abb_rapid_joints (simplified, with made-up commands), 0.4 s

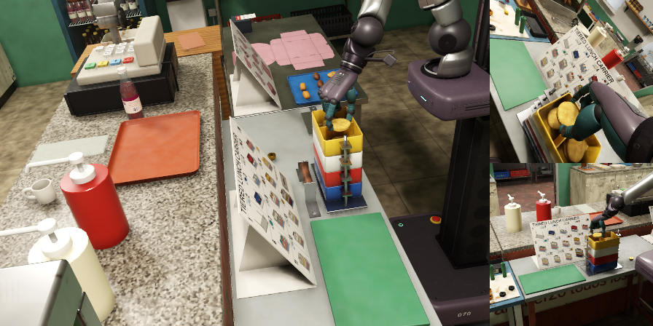R joints 30 23 66 122 114 -20 -126, 440 219 248, 0 0 -100, 86 51 0, 34, tips 15 12 124, 15 77 125, 6 45 62, -10 42 56, -22 42 51. Torso joints 756. Base. Camera 688 1254 872, 1 -83 -56, -99 7 -13
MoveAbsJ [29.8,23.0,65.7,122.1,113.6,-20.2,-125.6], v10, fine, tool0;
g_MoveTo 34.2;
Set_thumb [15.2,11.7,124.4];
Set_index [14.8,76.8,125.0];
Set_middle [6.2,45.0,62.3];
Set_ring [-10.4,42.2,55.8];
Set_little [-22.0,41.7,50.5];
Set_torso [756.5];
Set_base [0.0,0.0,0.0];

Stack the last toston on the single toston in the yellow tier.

MoveAbsJ [28.1,23.1,63.6,122.4,111.5,-19.4,-123.5], v30, fine, tool0;
g_MoveTo 18.9;
Set_thumb [15.1,24.5,123.3];
Set_index [16.0,65.2,123.2];
Set_middle [6.2,45.0,62.2];
Set_ring [-10.6,42.5,55.6];
Set_little [-21.6,41.7,50.5];
Set_base [-0.1,-0.1,0.0];
